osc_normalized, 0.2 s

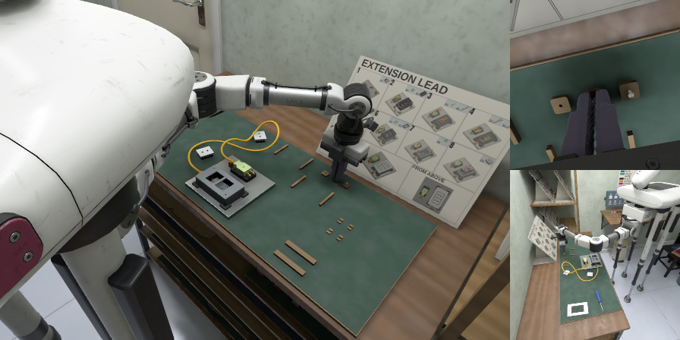R 717 -313 32, 0 1 -100, -39 -92 -1, 4. Base. Camera -12 -348 636, 71 26 -65, 37 -93 2

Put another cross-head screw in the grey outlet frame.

[0.000, 0.000, 0.050, 0.000, 0.000, 0.000, 0.99, 0.000, 0.000, 0.000]
